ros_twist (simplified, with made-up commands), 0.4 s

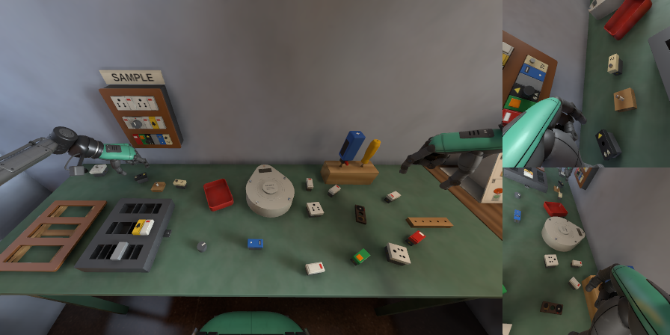R 412 -423 238, -2 -1 -100, 64 77 -2, 43, tips 15 7 125, 15 87 125, 6 44 74, -10 40 66, -22 39 59. L 601 456 76, 22 11 -97, -49 87 -1, 43, tips 15 -7 124, 15 -87 125, 6 -43 74, -10 -40 66, -21 -39 59. Base. Head 0 38. Camera 132 0 538, 72 0 -70, 0 -100 0

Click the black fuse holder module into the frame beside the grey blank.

right_twist: {linear: {x: 0.000, y: 0.000, z: 0.000}, angular: {x: 0.00, y: 0.00, z: 0.00}}
right_gripper: {position: 0.044}
right_thumb: {thumb_x: 0.000, thumb_y: 0.000, thumb_z: 0.000}
right_index: {index_x: 0.000, index_y: 0.000, index_z: 0.000}
right_middle: {middle_x: 0.000, middle_y: 0.000, middle_z: 0.000}
right_ring: {ring_x: 0.000, ring_y: 0.000, ring_z: 0.000}
right_little: {little_x: 0.000, little_y: 0.000, little_z: 0.000}
left_twist: {linear: {x: 0.010, y: 0.006, z: -0.085}, angular: {x: -0.02, y: 0.00, z: -0.02}}
left_gripper: {position: 0.036}
left_thumb: {thumb_x: 0.000, thumb_y: -0.009, thumb_z: 0.000}
left_index: {index_x: 0.000, index_y: 0.017, index_z: 0.000}
left_middle: {middle_x: 0.000, middle_y: 0.000, middle_z: 0.000}
left_ring: {ring_x: 0.000, ring_y: 0.000, ring_z: 0.000}
left_little: {little_x: 0.000, little_y: 0.000, little_z: 0.000}
cmd_vel: {linear: {x: 0.000, y: 0.000}, angular: {z: 0.000}}
head: {pan: 0.00, tilt: 0.00}
